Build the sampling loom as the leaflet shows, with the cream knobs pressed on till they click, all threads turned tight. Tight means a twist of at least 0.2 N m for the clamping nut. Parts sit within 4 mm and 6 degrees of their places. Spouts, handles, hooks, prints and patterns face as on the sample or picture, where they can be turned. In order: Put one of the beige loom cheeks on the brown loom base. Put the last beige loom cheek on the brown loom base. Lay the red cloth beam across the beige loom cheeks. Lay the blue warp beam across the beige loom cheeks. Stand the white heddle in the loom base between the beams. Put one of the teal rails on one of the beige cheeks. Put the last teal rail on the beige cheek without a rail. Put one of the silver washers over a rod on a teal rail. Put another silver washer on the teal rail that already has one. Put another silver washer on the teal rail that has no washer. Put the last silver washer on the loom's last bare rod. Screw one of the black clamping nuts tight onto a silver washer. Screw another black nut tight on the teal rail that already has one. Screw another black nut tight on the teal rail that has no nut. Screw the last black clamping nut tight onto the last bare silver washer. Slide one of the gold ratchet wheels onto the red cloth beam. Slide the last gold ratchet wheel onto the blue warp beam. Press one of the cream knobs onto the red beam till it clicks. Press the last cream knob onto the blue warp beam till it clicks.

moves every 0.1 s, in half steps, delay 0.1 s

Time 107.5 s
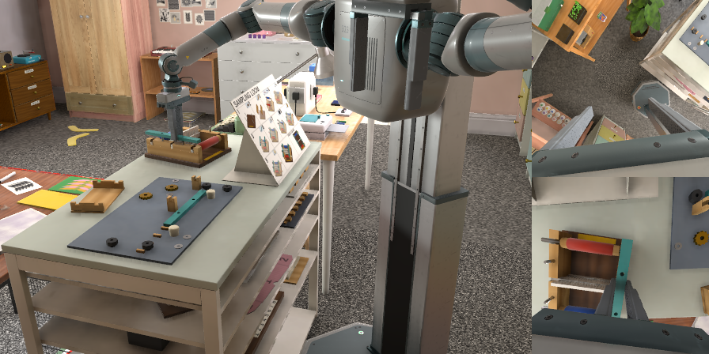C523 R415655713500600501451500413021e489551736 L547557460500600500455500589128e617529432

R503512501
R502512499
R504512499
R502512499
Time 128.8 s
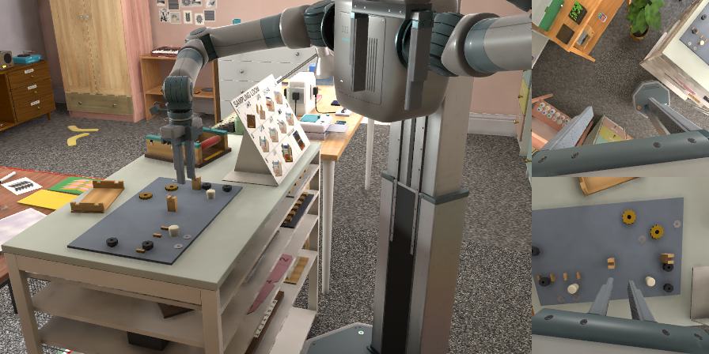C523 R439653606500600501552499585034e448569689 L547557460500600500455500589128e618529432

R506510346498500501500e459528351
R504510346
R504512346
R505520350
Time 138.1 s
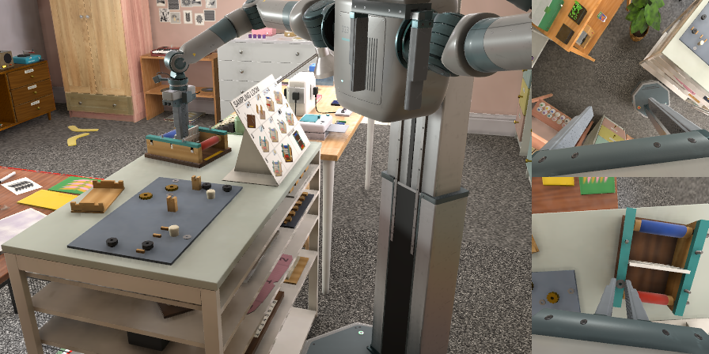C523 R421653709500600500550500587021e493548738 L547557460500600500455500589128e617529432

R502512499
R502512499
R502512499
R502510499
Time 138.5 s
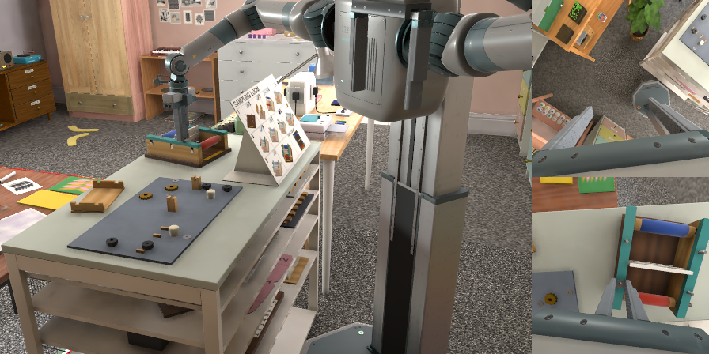C523 R421655709499600500550500587020e492549737 L547557460500600500455500589128e617529432

hold
hold
hold
hold
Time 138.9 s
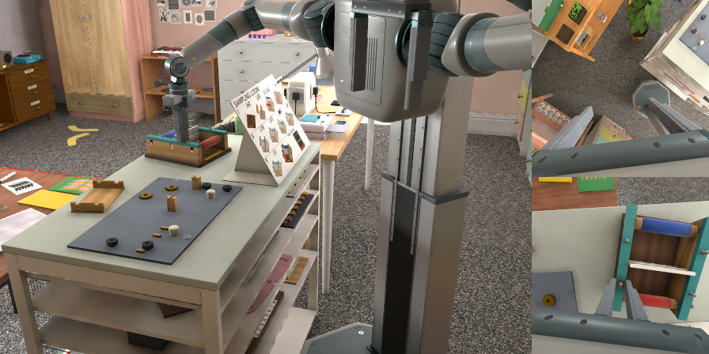C523 R421656709500600500550500587020e492549737 L547557460500600500455500589128e617529432

R502498499500500500514
hold
hold
hold
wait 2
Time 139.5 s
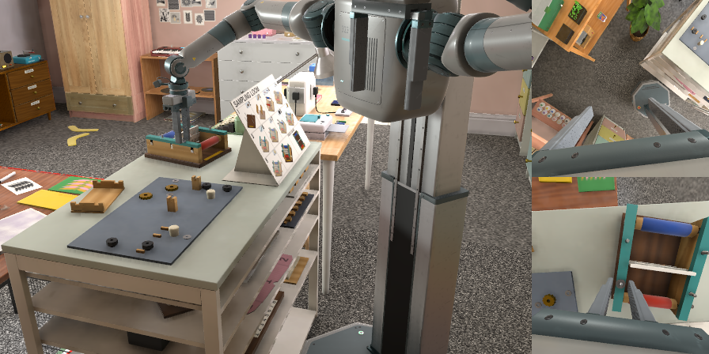C523 R421656709500600500550500587034e492549737 L547557460500600500455500589128e617529432

R503476501
R504454494
R508440461
R516442423
R521458385
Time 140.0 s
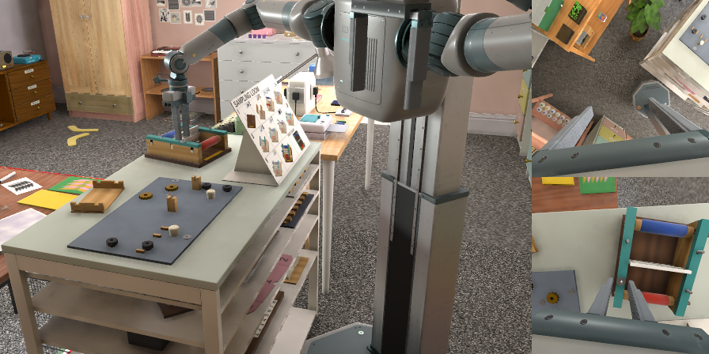C523 R421652708500600500550500587034e493548738 L547557460500600500455500589128e617529432

R524478362
R526494349
R527504347
R527508347498502501500e432532458
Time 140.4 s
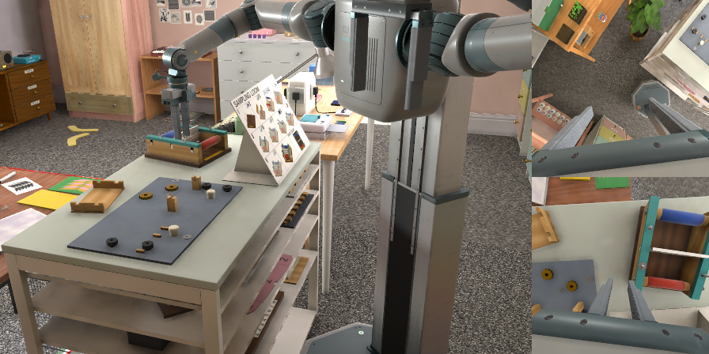C523 R424647690499600500550500587034e490549736 L547557460500600500455500589128e617529432

R529510346e426530452
R528510344
R527508345
R527508347499502498500
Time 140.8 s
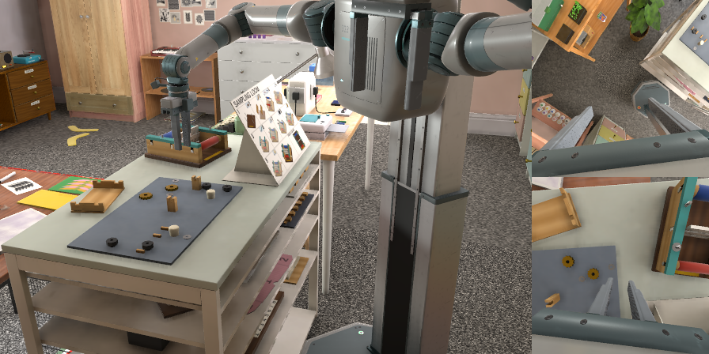C523 R428649666499600500550501586034e480554729 L547557460500600500455500589128e617529432

R527510347
R529510346
R528510344e412540399
R527510345e413536388
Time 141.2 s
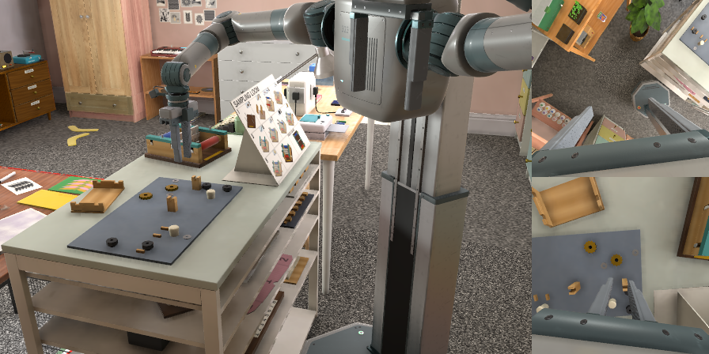C523 R432650643500600500551500586034e466560717 L547557460500600500455500589128e617529432

R527510345
R527510347
R527510347
R527508347500502500500
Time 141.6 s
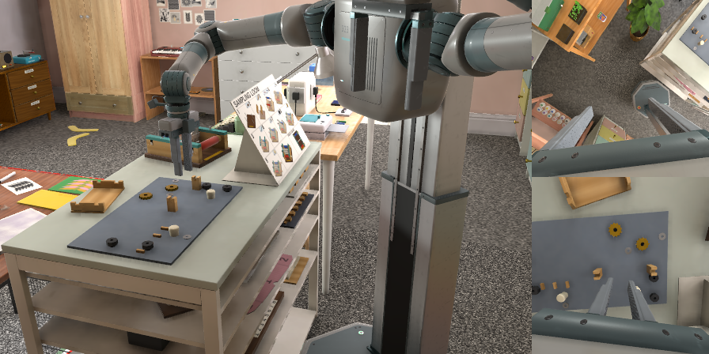C523 R436652619500600500551500586034e454566700 L547557460500600500455500589128e618529432

R527510347e439534356
R527510345
R527512347
R527520347
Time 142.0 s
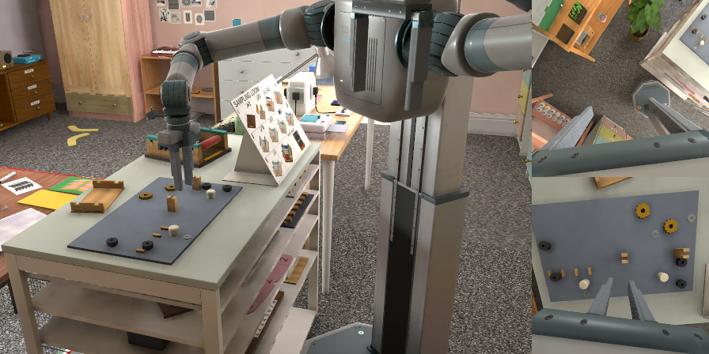C523 R440654596500600500552499585034e444571679 L547558460500600500455500589128e618529432

R526532355
R523554378
R518568407498502501500e501546400
R512570443
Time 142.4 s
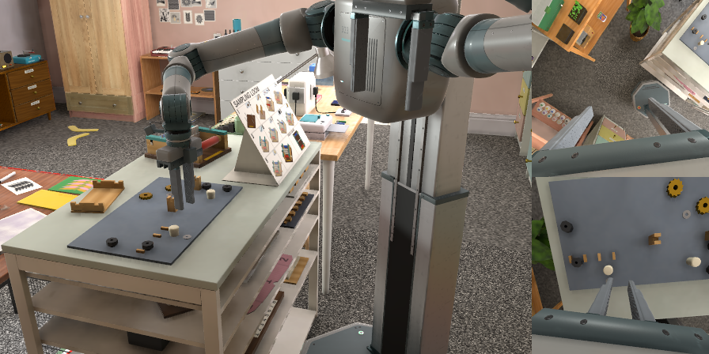C523 R443658573500600501552499585034e440577657 L547558460500600500455500589128e618529432

R505558473
R503540490
R502526499
hold
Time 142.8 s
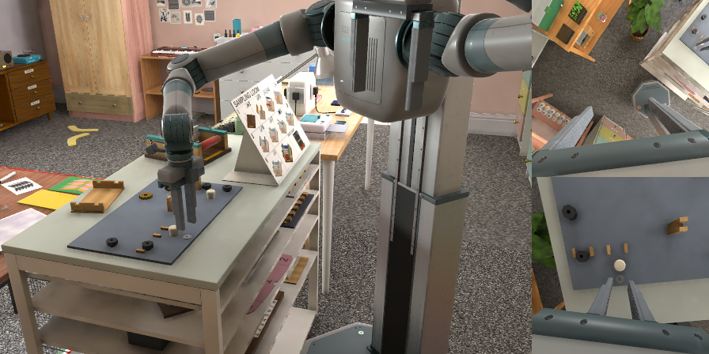C523 R445668566500600500553499585034e441583649 L547558460500600500455500589128e618529432

hold
hold
hold
hold
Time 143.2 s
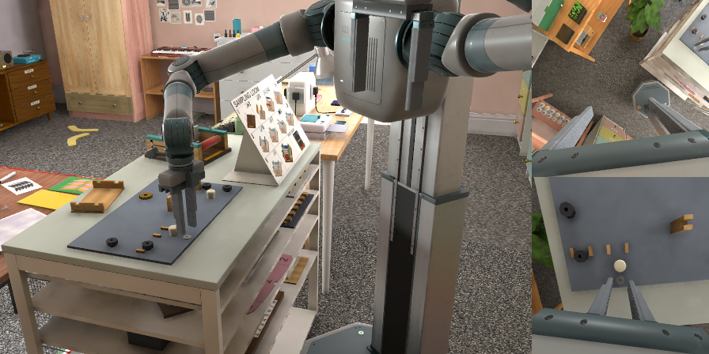C523 R445670565500600500553500585034e441584649 L547558460500600500455500589128e618529432

hold
hold
R500500506
hold
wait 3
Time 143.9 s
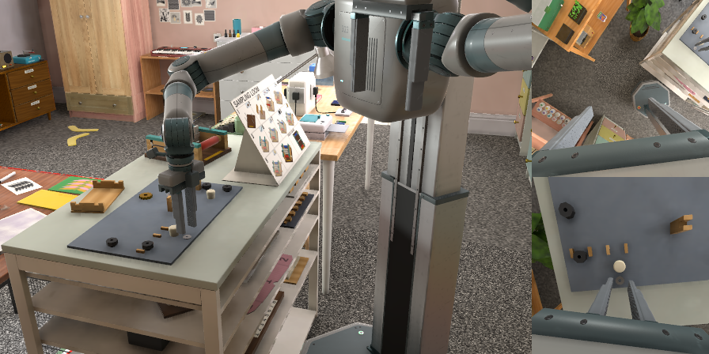C523 R444670566500600500553500585034e441584649 L547558460500600500455500589128e618529432

R501510502
R501522502
R501530502
R501530502
R501524502
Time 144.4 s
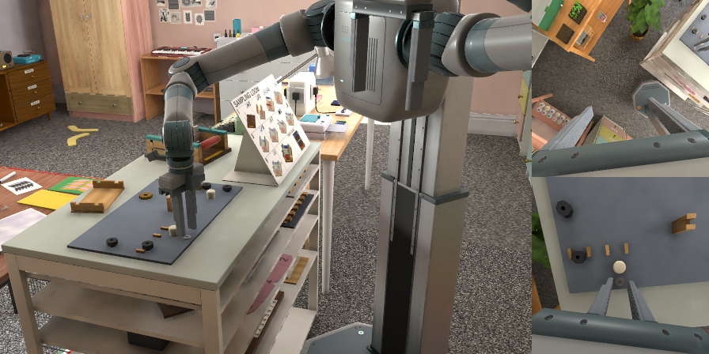C523 R444673566500600500553500585034e442585649 L547558460500600500455500589128e618529432

R501518502
hold
hold
hold
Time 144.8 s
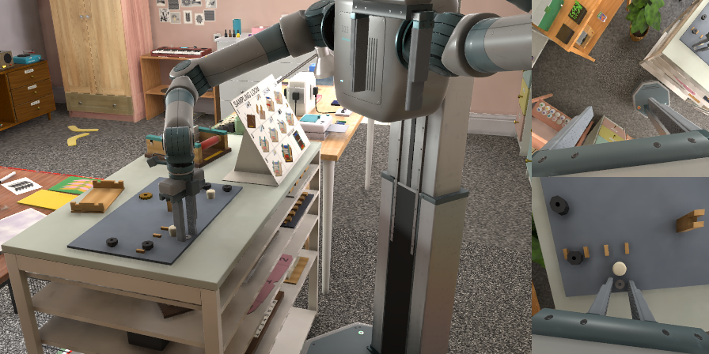C523 R444676566500600500553500585034e442587649 L547557460500600500455500589128e618529432

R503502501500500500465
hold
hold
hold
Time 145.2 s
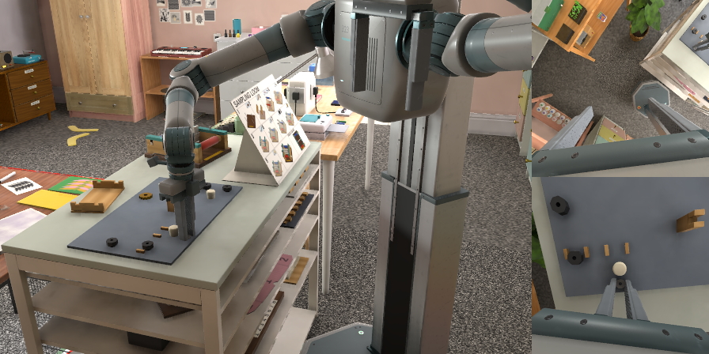C523 R444676566500600500553500585019e442587648 L547558460500600500455500589128e618529432

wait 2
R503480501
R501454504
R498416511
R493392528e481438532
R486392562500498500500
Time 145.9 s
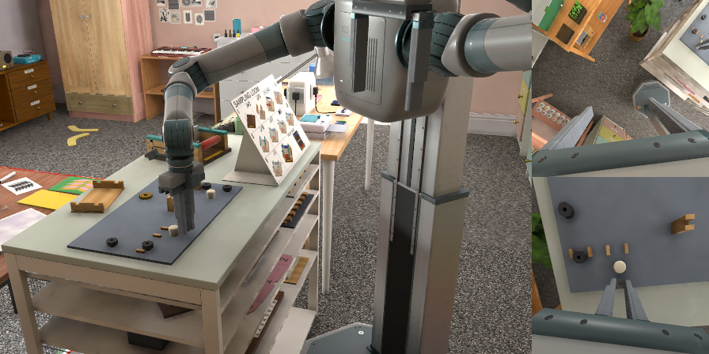C523 R444669566500600500553500585019e442585649 L547558459500600500455500589128e618529432

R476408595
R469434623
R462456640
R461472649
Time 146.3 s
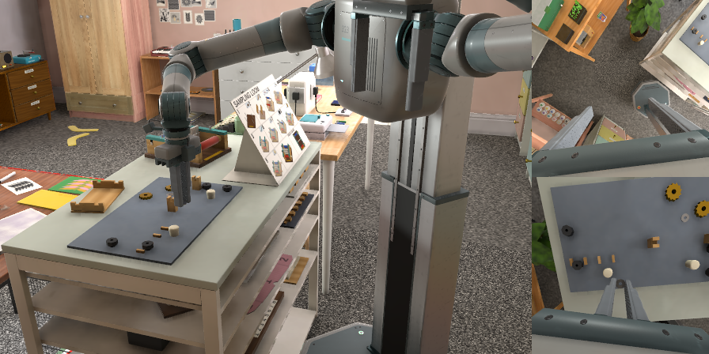C523 R440656579500600500552501585020e440576662 L547558460500600500455499589128e618529432

R459480652e536462634
R459484652e543464629
R459484652500498500500e548458625
R461486651
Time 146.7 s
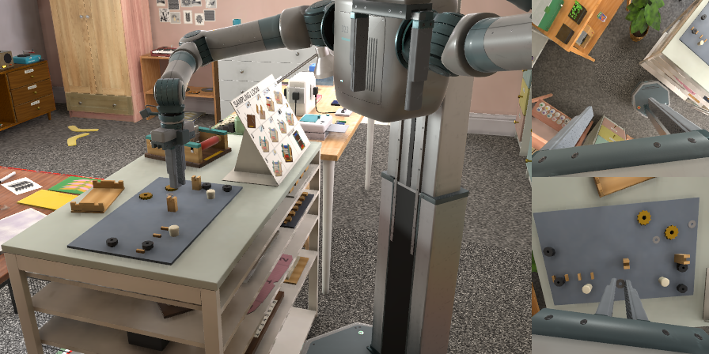C523 R434652602500600500552500585019e445570683 L547557460500600500455500589128e618529432

R459486652
R461486651
R459484652
R459484652
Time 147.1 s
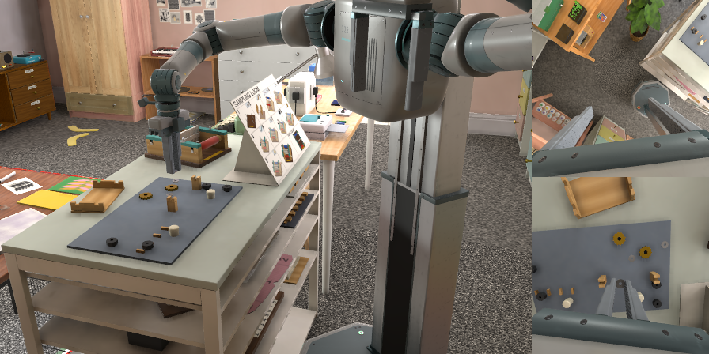C523 R428651625500600499551501586019e454564701 L547557460500600500455500589128e618529432

R459484652
R459486652503498501500
R459486650
R459484650
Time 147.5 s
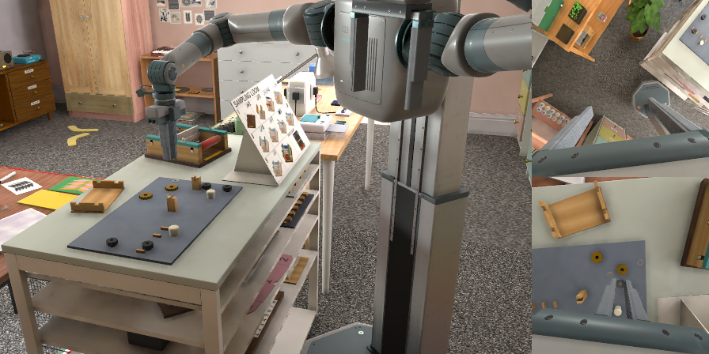C523 R421649648500600500551500586019e465560716 L547557460500600500455500589128e618529432

R459484650
R461484651
R461484651
R461484651
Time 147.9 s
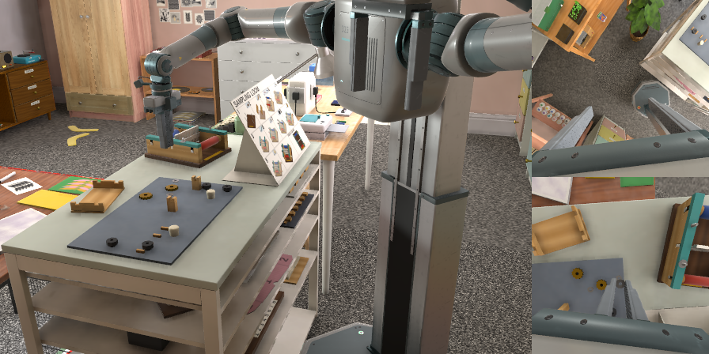C523 R415647670500600500550500586019e474556725 L547557460500600500455500589128e618529432

R459484650501498502500
R459484650
R460486647
R461490651
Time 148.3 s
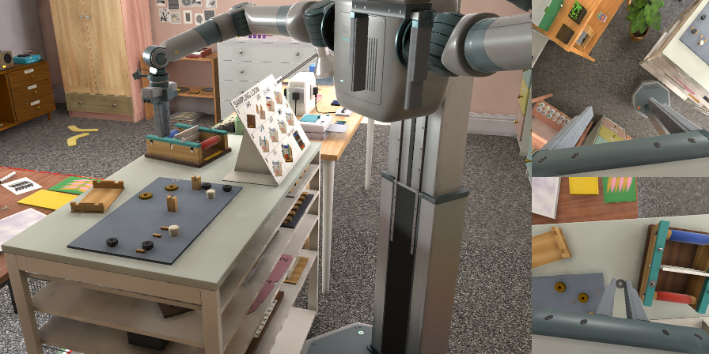C523 R408645693500600500550500587019e481553730 L547557460500600500455500589128e617529432

R463496648
R464512635
R471530612
R481542574
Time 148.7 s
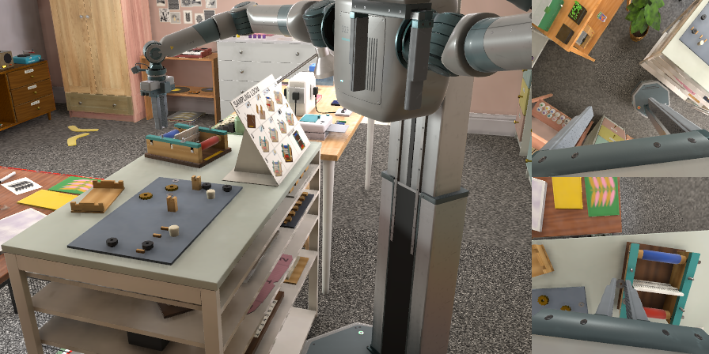C523 R402645715500600499550501587019e482553731 L547557460500600500455500589128e617529432

R491542541
R497532516501498502500
R501522504
hold
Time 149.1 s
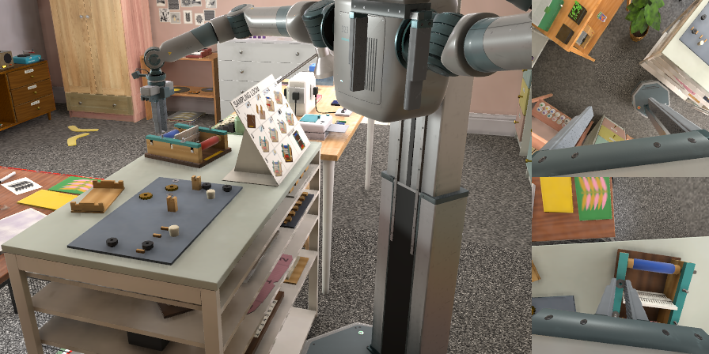C523 R400651722500600500549500587019e480555730 L547557460500600500455500589128e617529432

R502504499500500500500
hold
hold
hold
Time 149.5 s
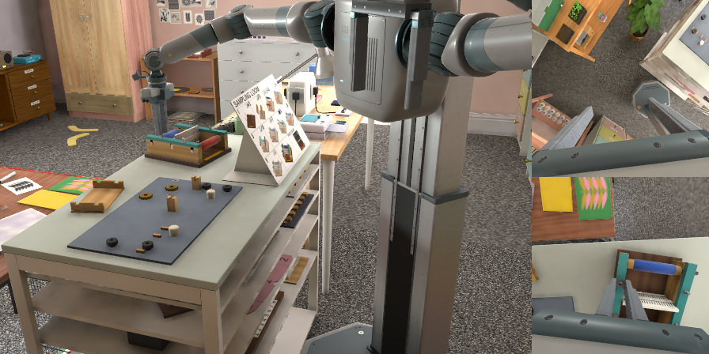C523 R400652722500600500549500587019e480555730 L547557460500600500455500589128e617529432

hold
hold
R504498499
R505496496
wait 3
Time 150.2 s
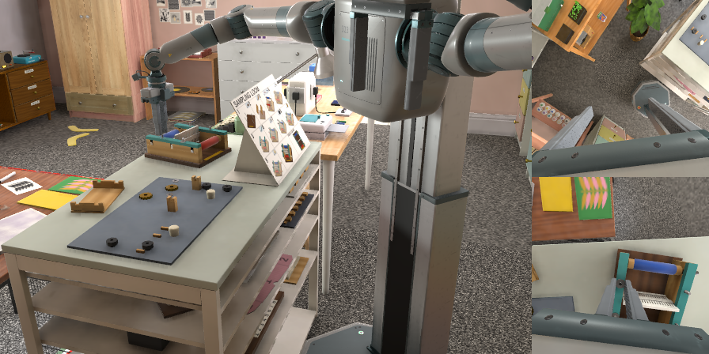C523 R400652721500600500549500587019e480555730 L547557460500600500455500589128e617529432

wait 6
R502500499
R504502499
R504506499
R504510499
R504510499
